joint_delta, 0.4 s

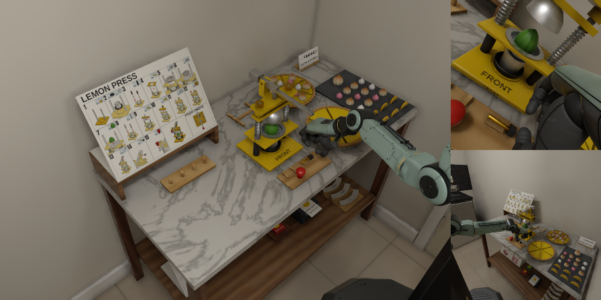R joints 69 1 83 18 -46 -28, 320 -445 53, 4 -5 -100, 65 -76 7, 13, tips 22 34 128, 23 79 131, 8 52 90, -13 48 80. Torso joints 822. Base. Camera 604 616 1116, 2 -70 -71, -100 -2 -1

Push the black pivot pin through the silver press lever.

R500509450514539481501t500500500i500500500m500500500r500500500
